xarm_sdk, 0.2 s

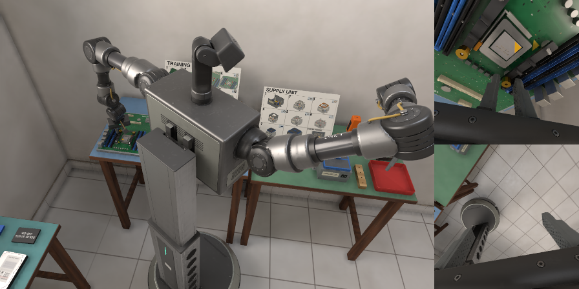R 400 -490 1321, 0 0 -100, 0 -100 0, 110. L 83 650 900, 14 30 -94, -90 43 0, 23. Base. Camera -523 -547 2129, 53 44 -73, 67 -74 4
right.set_servo_cartesian([400.4, -489.6, 1320.8, -179.8, 0.1, 0.1])
right.set_gripper_position(850)
left.set_servo_cartesian([83.5, 650.2, 900.2, 179.7, 19.6, -115.4])
left.set_gripper_position(176)
base.move(0.0, 0.0, 0.0)

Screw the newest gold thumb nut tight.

right.set_servo_cartesian([400.5, -489.8, 1320.8, -179.8, 0.1, 0.1])
left.set_servo_cartesian([84.4, 652.0, 899.5, 179.8, 14.2, -115.4])
base.move(0.0, 0.1, 0.0)
